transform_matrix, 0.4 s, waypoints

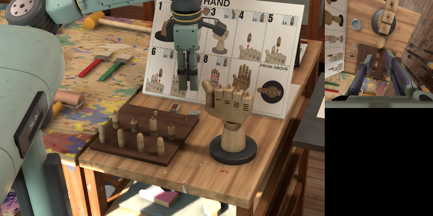R 537 -367 189, 0 0 -100, -100 8 0, 34. Base. Camera -573 -428 799, 84 10 -53, 8 -100 -6
matrix: -0.078 -0.997 0.002 0.537 -0.997 0.078 -0.004 -0.367 0.004 -0.002 -1.000 0.189; gripper: 0.034
base: 0.000 0.000 0.000

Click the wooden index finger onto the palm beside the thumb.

matrix: 0.362 -0.932 0.001 0.542 -0.932 -0.362 -0.002 -0.340 0.002 0.000 -1.000 0.153
